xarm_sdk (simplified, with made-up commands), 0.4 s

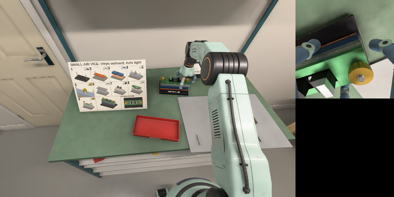R 655 -95 60, -1 0 -100, -88 -47 1, 90, tips 0 -53 146, 46 26 146, -46 26 147. Base. Head -5 52. Camera 44 203 700, 61 -5 -79, -9 -100 0
arm.set_servo_cartesian([654.7, -94.9, 60.5, 179.7, 0.4, -62.0])
arm.set_gripper_position(537)
arm.move_thumb(0.0, -52.9, 146.5)
arm.move_index(45.8, 26.3, 146.4)
arm.move_middle(-45.8, 26.5, 146.6)
base.move(0.0, 0.0, 0.0)
head.move(-5.1, 52.0)

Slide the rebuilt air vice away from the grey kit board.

arm.set_servo_cartesian([655.1, -94.7, 39.3, 179.8, 0.4, -62.0])
arm.set_gripper_position(440)
arm.move_thumb(0.0, -43.9, 146.5)
arm.move_index(38.2, 22.2, 146.4)
arm.move_middle(-38.9, 22.4, 146.6)
